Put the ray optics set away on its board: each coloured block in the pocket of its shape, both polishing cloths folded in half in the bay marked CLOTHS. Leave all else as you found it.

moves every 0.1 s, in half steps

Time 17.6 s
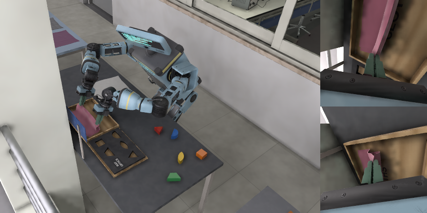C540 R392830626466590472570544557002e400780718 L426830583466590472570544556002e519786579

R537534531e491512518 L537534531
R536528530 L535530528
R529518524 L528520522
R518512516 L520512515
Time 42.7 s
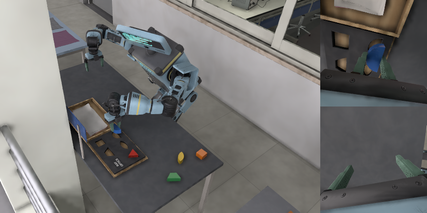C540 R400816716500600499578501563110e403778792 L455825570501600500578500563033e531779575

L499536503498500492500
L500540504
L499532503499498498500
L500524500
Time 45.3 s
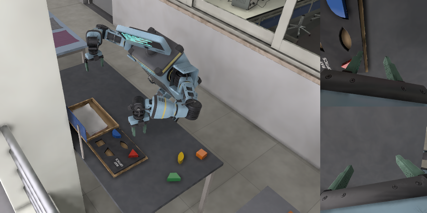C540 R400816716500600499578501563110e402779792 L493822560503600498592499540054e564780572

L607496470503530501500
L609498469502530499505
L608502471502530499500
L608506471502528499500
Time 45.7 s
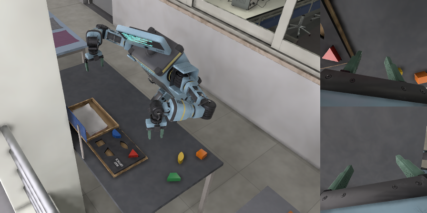C540 R400816716500600499578501563110e402779792 L517822553501600499598499517059e585783577

L607508470502528499500
L607508470502528499500
L607506470501526502500
L608506471501524502500
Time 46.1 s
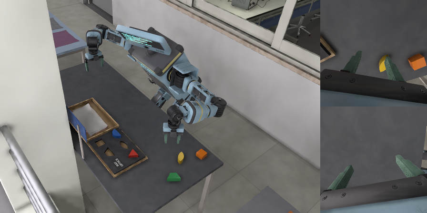C540 R400816716500600499578501563110e402779792 L541824546500600499600500497059e602785586

L606508472502522499500
L598508474502518499500e542512533
L576506478500512500500e532510525
L550504485499508498500e521508517
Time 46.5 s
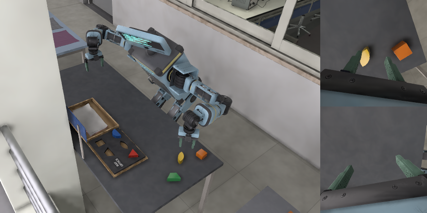C540 R400815716500600499578501563110e402779792 L560825541499600500599501486059e612787594

L525500493
L508500498
L500500500500500500500
hold
hold
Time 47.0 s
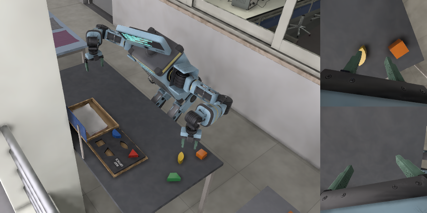C540 R400816716500600499578501563110e402779792 L562825540500600500599500484059e613788595

L500500500 B509500499
B522500499
B530500499
B527500499
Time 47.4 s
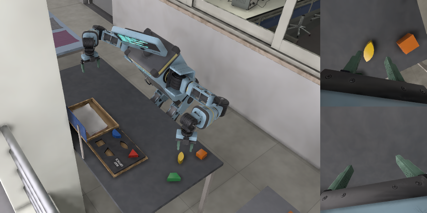C540 R392816710500600499578500563110e397779787 L554825534500600500599500484059e607788590

B515500499
R507496506500500500500
hold
hold
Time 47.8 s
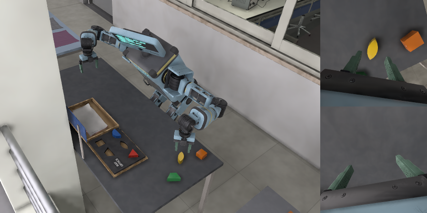C540 R391816709500600500578500563110e394779785 L553825533500600500599500484059e604788587

R496502497
hold
hold
hold
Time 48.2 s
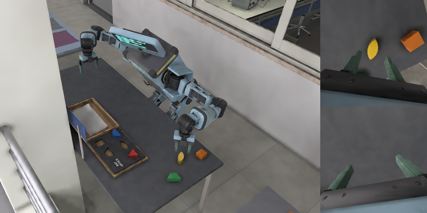C540 R391816709500600500578500563110e394779785 L552825533500600500599500484059e604788587

hold
L497520499
L496540497500502500500
L496554497
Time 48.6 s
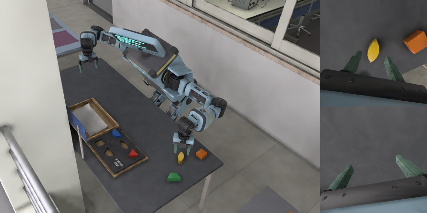C540 R391816709500600500578500563110e394779785 L552831533500600500599500483059e604788587

L497558499500502500500
L499546498
L500530500
L500514500
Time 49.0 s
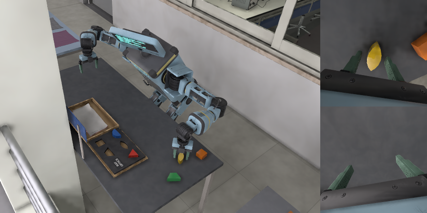C540 R391816709500600500578500563110e394779785 L551840533500600500598500483059e605788588

hold
L500500500
hold
L500500500500500500460
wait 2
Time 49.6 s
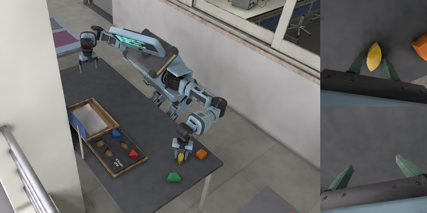C540 R391816709500600500578500563110e394779785 L551840533500600500599500483038e605788588

hold
hold
hold
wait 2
L500476500
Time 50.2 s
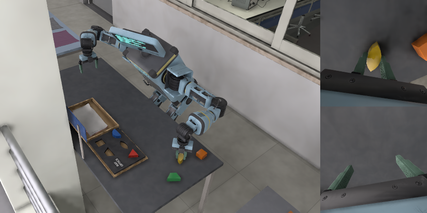C540 R391816709500600500578500563110e394779785 L551840533500600500599500483031e605788588

L496448502
L480426505500494500500
L460420508500486500500
L428442516500478500500
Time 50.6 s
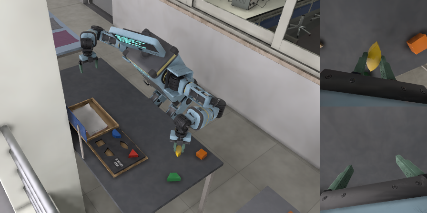C540 R391816709500600500578500563110e394779785 L545824534500600500599500490031e602787585

L402472522500474500500
L389490524500470500500
L388494525500464500500
L388494525501462502500
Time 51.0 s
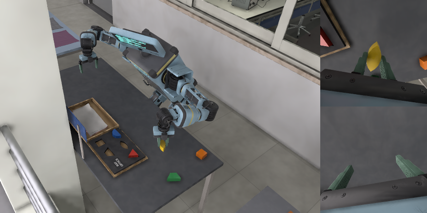C540 R391816709500600500578500563110e394779785 L521821539501600500599499515031e589785576

Re502500499 L388496525499462503500e425486463
Re502500499 L388502524498462501500e422482466
L388504525498462501500
L389508524501464502500
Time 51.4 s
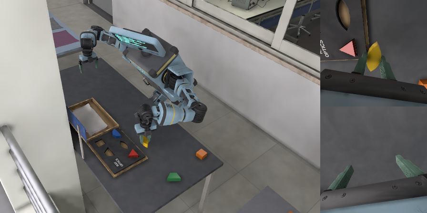C540 R391816709500600500578500563110e394779785 L497822545500600500591500542031e571782568

L390510525501466502500
L392510525498470501500
L400508523498474501500e413490490
L422506517501482502500
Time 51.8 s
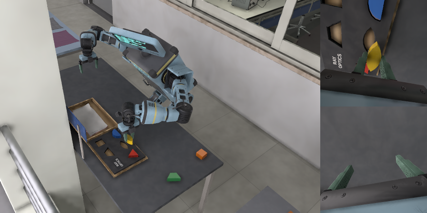C540 R391816709500600500578500563110e394779785 L474824550501600500580499560031e551781564

L446502512501490502500
L472502507
hold
hold
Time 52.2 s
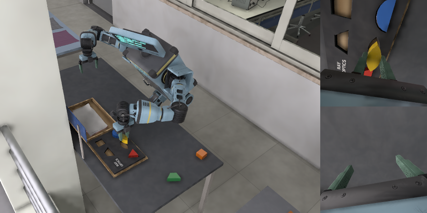C540 R391816709500600500578500563110e394779785 L469824551500600500578500563031e544780564

hold
L501518502499500498500
L501538502498498496500
L500542500
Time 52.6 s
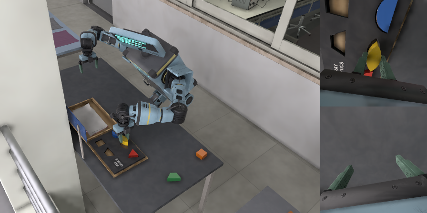C540 R391816709500600500578500563110e394779785 L469830552502600500578499563031e544782564

L500536500
L500528500
L500520500
L500516500
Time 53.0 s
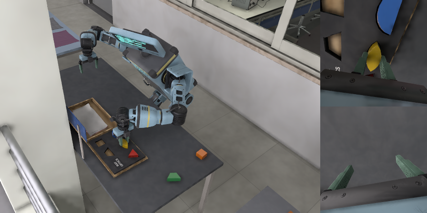C540 R391816709500600500578500563110e394779785 L469835552501600500577499563031e544785564

L503516501
hold
L500502500
hold
hold
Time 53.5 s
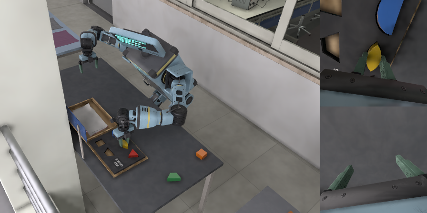C540 R391816709500600500578500563110e394779785 L469837552501600500577499563031e544786564

L500500500499500498517
hold
hold
hold
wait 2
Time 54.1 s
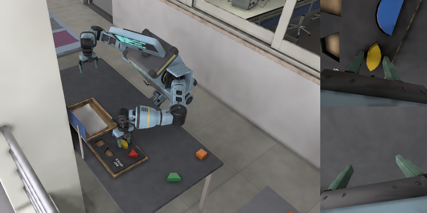C540 R391816709500600500578500563110e394779785 L469837552502600499577499563048e544785564

L500476500
L505452497e507478501
L528438480501494502500e525470501
L554440461500486500500
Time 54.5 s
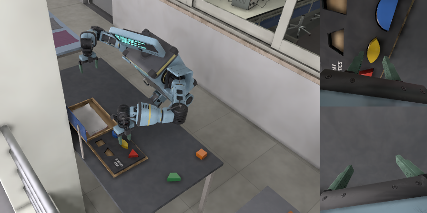C540 R391816709500600500578500563110e394779785 L472828550502600499576499565048e546782564

L574460447500478500500
L587484437500470500506
L593494434500464500500
L593494434501460502506
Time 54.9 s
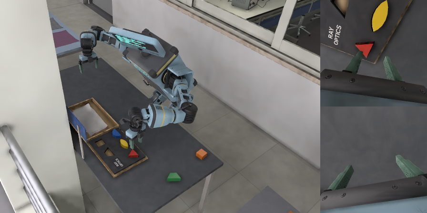C540 R391816709500600500578500563110e394779785 L490823537501600500561499579054e559781565

L593496434501458502500
L593498434500458500504
L593502434499456498500e540498510
L593506434500456500500e535498508
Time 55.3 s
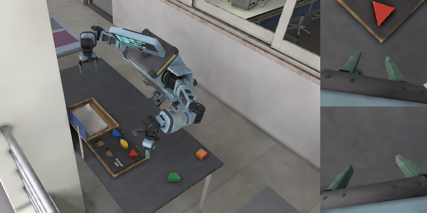C540 R391816709500600500578500563110e394779785 L510822522501600501532499595063e570782567

L593508434498458501500e528502509
L593510434500462500500e519504507
L589508436500468500500e508500503
L583510441500472500500
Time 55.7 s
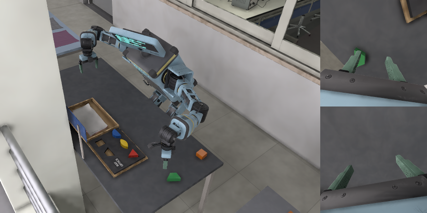C540 R391816709500600500578500563110e394779785 L530824507500600501503499600063e574782568

L564508454497480499500
L543506469497490499500
L521502483499496498500
hold
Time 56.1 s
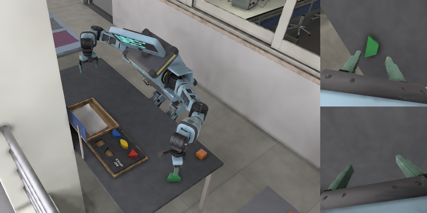C540 R391816709500600500578500563110e394779785 L541825500500600500492500600063e573782568

hold
hold
L498518496
L497540493
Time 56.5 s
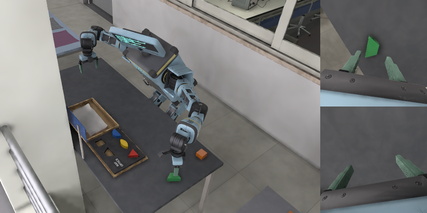C540 R391816709500600500578500563110e394779785 L540827499500600500493500600063e572783568

L497554493
L499556494
L499544498
L500530500
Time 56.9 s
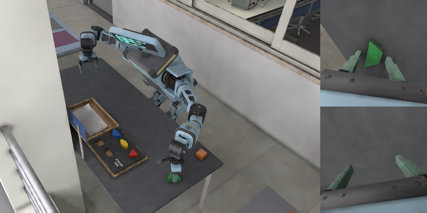C540 R391816709500600500578500563110e394779785 L540838498501600501493499600063e572786568

L500514500
hold
hold
L500500500498500501460
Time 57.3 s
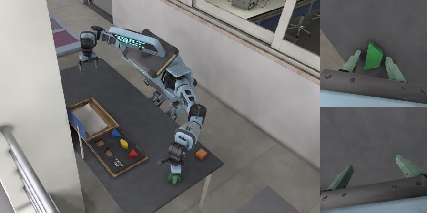C540 R391816709500600500578500563110e394779785 L540840498500600500493500600063e572787568

L500500500498500501460
L500500500500500500465
hold
hold
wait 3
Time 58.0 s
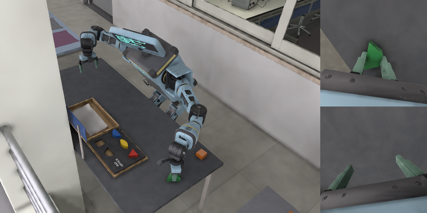C540 R391816709500600500578500563110e394779785 L540840498500600500492500600035e572787568

L500476500
L496448502500498500500
L479426508500484500500
Re502500499 L458422518500470500500e482472495
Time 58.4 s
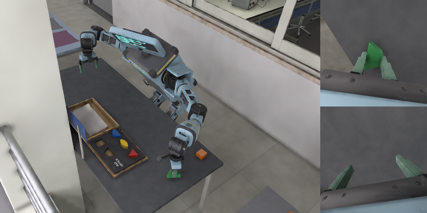C540 R391816709500600500578500563110e394779785 L538830499500600500487500599035e571784568

L427446528500454500500e480480494
L403476537500442500500e472492493
L394492542500432500500e467496491
L392492542499424503500e460494490
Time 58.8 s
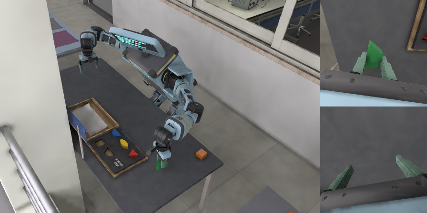C540 R391816709500600500578500563110e394779785 L519822506501600500448501586035e566781566

L393494544499420503500e455494490
L394494543500416500500
L395496541501414502500
L397502540499416503500
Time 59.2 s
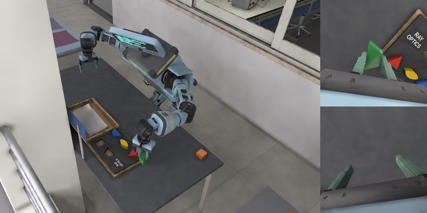C540 R391816709500600500578500563110e394779784 L496821516500600500408500539035e554780564

L398504542498416501500
L394508543498416501500e429494500
L392508542499420503500e422492504
L394506542499426503500e418496508
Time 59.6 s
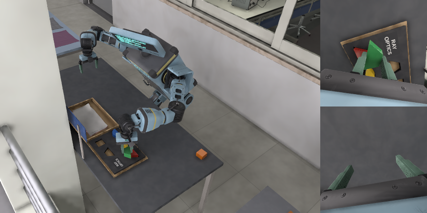C540 R391816709500600500578500563110e394779785 L473823525500600500402500478035e538779564

L396508543501434502500e418500514
Re501494502 L402508540500446500500e416500520
L424506532498462501500e433500516
L449502522498476501500e459498515
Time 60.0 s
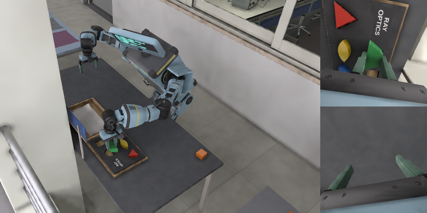C540 R391816709500600500578500563110e394778785 L452824534500600500419500441035e520779568

L476502509
hold
L500502500500500500500
hold
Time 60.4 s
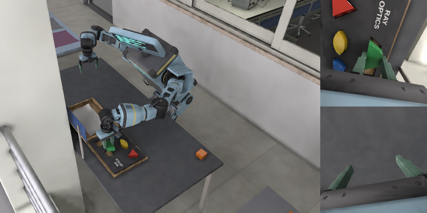C540 R391816709500600500578500563110e394778785 L449825535500600500422500437035e517779569

L500502500
L498518501503500501500
L496536500
L497540499503502501500
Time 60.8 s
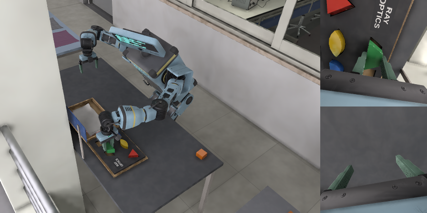C540 R391816709500600500578500563110e394778785 L448830535500600501422500437035e517781569

L498534501
L500526500
L500518500
L500516500
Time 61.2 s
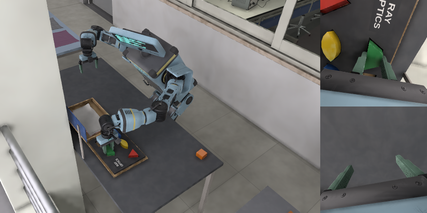C540 R391816709500600500578500563110e394778785 L448835535499600502422500438035e517784569

L500514500
L500508500
hold
L500500500
hold
L500500500500500500517
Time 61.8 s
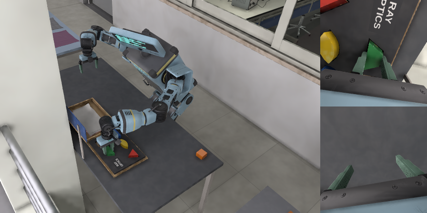C540 R391816709500600500578500563110e394778785 L448837535499600502422500438035e517786569

hold
hold
hold
hold
hold
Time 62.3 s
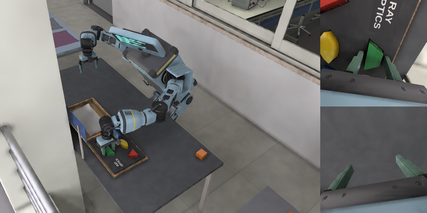C540 R391816709500600500578500563110e394778785 L448837535499600502422500438052e517786569

L500480500
L502454499500502500503
L506428499500510500500
L518416500499522498509e509456500
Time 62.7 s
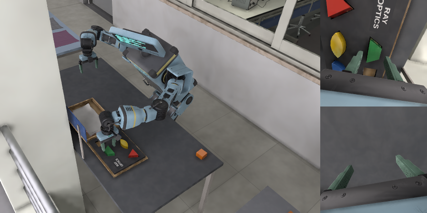C540 R391816709500600500578500563110e394778785 L449825535499600501419500442062e517782569

L548428499499542498500e546462489
L581452499500560500510
L598480498500570500500
L600494497500574500500
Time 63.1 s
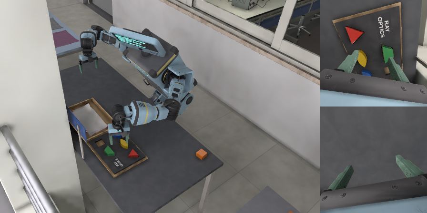C540 R391816709500600500578500563110e394778785 L467816535500600500401500485074e533777565

L598508498499570498500
L592514498499560498500
L572514499502542499500
L549510501502524499503
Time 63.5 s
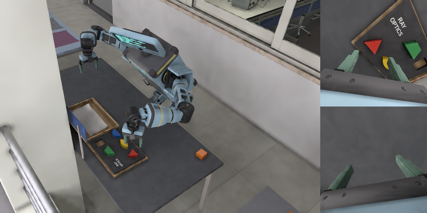C540 R391816709500600500578500563110e394778785 L485819535500600500403500524074e553780564

L524504500
L506502499500502500500
L500500500
hold
hold
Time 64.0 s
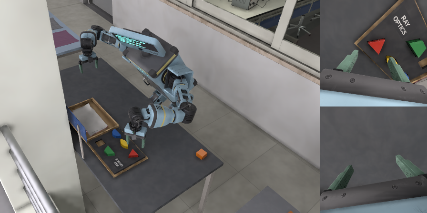C540 R391816709500600500578500563110e394778785 L487819535500600500404500526077e556781564

hold
L497524493500508500500e497500499
L494548487500514500500
L494564487500514500500
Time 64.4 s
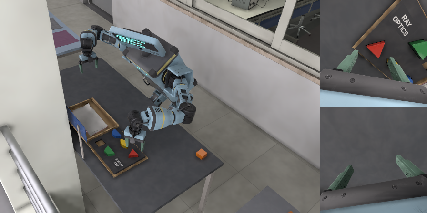C540 R391816709500600500578500563110e394778785 L486826533500600500405500532077e555782564

L496568491500512500500
L498554496500508500500
L499536498
L502518499
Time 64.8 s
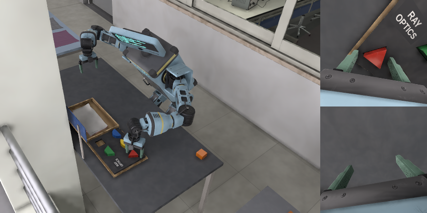C540 R391816709500600500578500563110e394778785 L485836532500600500407500537077e555786564

hold
L500500500
hold
L498500501500500500460
L500500500500500500460
L500500500500500500460
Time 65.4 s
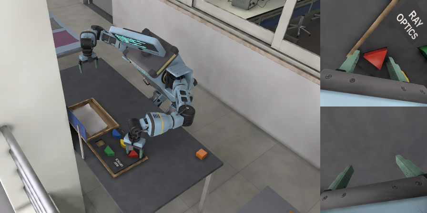C540 R391816709500600500578500563110e394778785 L485837532500600500407500537063e555786564

L500498500500500500472
hold
L500500500
L500500500
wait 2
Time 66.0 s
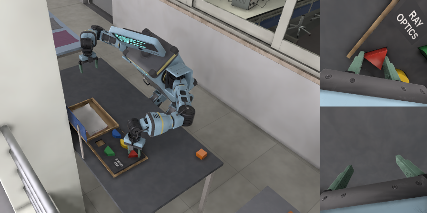C540 R391816709500600500578500563110e394778785 L485837532500600500407500537047e555786564

L500472500
L500448500
L501442502500498500500
L502452504e497476499
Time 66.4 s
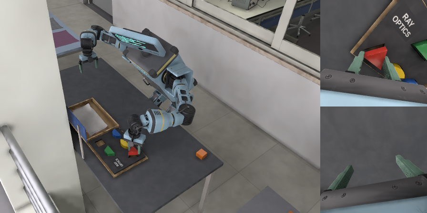C540 R391816709500600500578500563110e394778785 L485829532499600500407499537047e555784564

L503472501e498484501
L503490501
L500498500
hold
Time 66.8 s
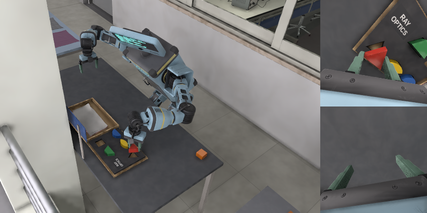C540 R391816709500600500578500563110e394778785 L486824533500600500407500536047e555782564

L498502501
L498518501500502500500
L500536500502502499500
L502540499502502499500
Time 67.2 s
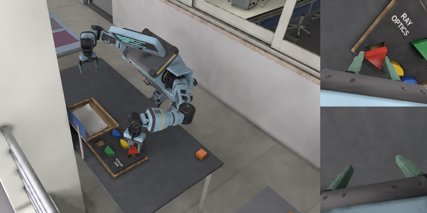C540 R391816709500600500578500563110e394778785 L485828533500600501407500537047e555783564

L500536500
L500526500
L500520500
L500516500
